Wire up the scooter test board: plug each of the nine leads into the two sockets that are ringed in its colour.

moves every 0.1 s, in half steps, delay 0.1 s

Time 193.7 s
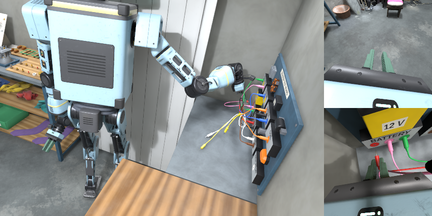C536 R649676533551584481467498406010e561635496 L349774497466555424416519551022e361667539

hold
hold
hold
hold
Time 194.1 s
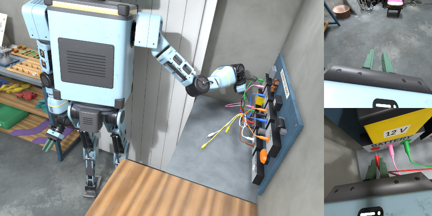C536 R650676532551584481467498406010e562635496 L349774497466555424416519551022e361667539

hold
hold
hold
hold
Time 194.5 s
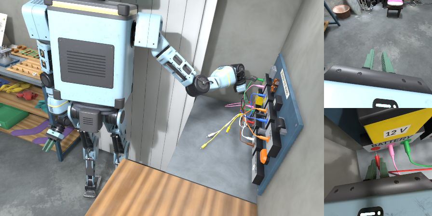C536 R650676532551584481467498406010e562635496 L349774497466555424416519551022e361667539

hold
hold
R500508500502498503500
R500510500
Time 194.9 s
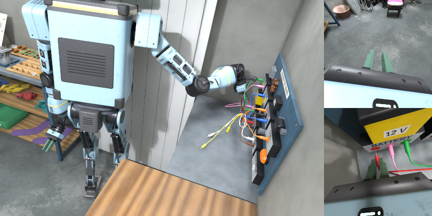C536 R650676532551584481468498405010e562635496 L349774497466555424416519551022e361667539

hold
R498506501
hold
hold
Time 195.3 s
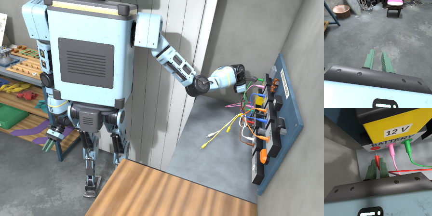C536 R650677532550584482468499405010e562635497 L349774497466555424416519551022e361667539

R499504498
hold
R499502498
R499502498
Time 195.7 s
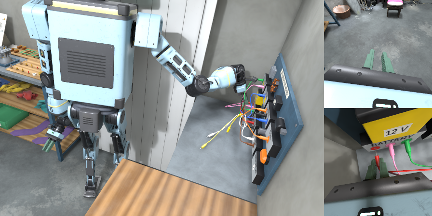C536 R650677532550584482468499405010e562635496 L349774497466555424416519551022e361667539

hold
hold
hold
R502504499
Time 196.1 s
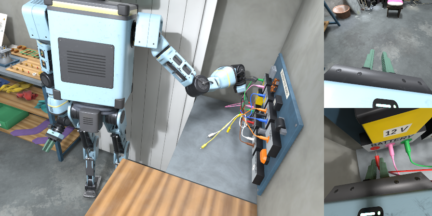C536 R650677532550585482468499405010e562635496 L349774497466555424416519551022e361667539

R506502498
R509500499
R509500499
R508502497
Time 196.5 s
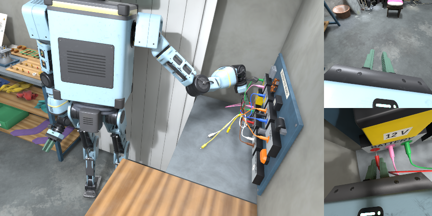C536 R652677532550585482468498405010e562635497 L349774497466555424416519551022e361667539

R508502497
R509500499
hold
R504502499498500501500
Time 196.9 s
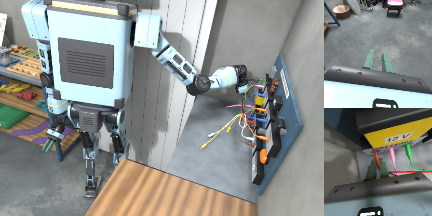C536 R653677531550585482468499405010e563634497 L349774497466555424416519551022e361667539

R502502499
R502502499500500500500
hold
hold
R506502498
